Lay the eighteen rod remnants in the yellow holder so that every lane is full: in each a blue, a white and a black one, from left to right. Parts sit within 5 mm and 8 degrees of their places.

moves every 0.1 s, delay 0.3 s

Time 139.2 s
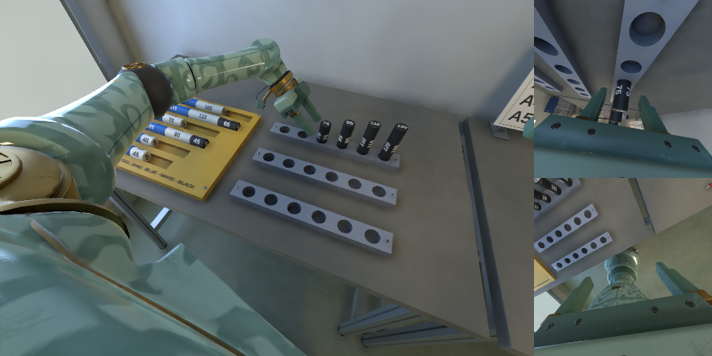C552 R569534275499600500578501438110e606495215 L536608373564571472540501592056e447559341 E538552

L506507497
L504504497
hold
hold
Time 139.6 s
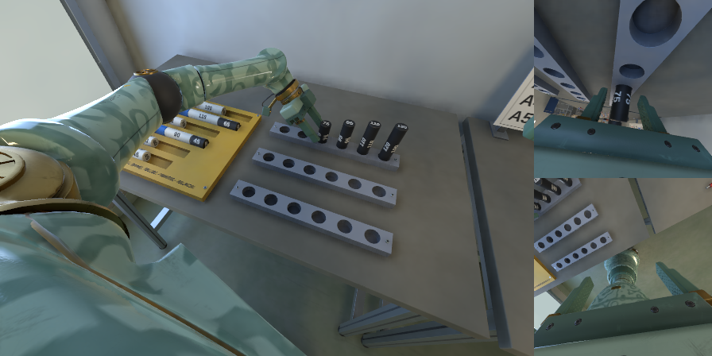C552 R569534275499600500578501438110e606495215 L539612372564571471540501592038e450562340 E538552

hold
L499500500500500500462
hold
hold
L500499500
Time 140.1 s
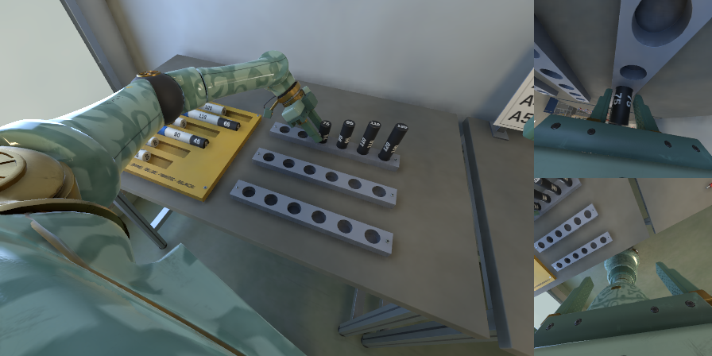C552 R569534275499600500578501438110e606495215 L540613371564571472540501592038e450562340 E538552

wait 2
L500487499
L498476499500500501500e495485504
L488475498502500505500
L476482496504500510500
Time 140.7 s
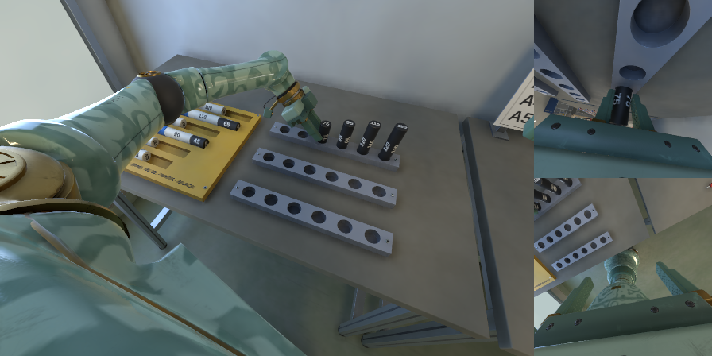C552 R569535275499600500578501438110e606495215 L540613371564571471540501592029e450561340 E538552

L464488493506500514500
L456492491507501516500
L453494490507501518500
L452496490507501518500
